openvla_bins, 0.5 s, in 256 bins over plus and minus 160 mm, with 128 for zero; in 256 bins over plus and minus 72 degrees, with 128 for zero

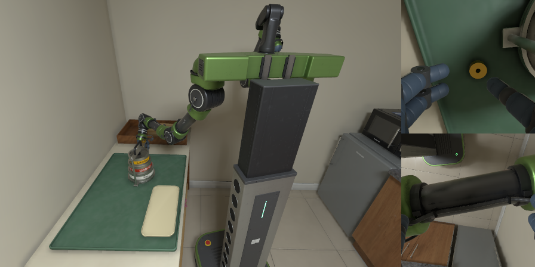R 381 -356 1066, -3 88 47, -26 -47 85, 126, tips 0 -75 146, 12 74 147, -12 74 147. L -409 132 1399, -3 88 47, -25 45 -86, 40, tips 0 29 146, 12 -29 147, -12 -28 146. Base. Camera 1697, 3 -88 -48

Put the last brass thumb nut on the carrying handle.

128 128 128 128 128 128 255 128 128 128 128 128 128 128 128 128 127 134 131 128 128 128 81 128 128 128 128 128 128 128 128 128 128 128 128
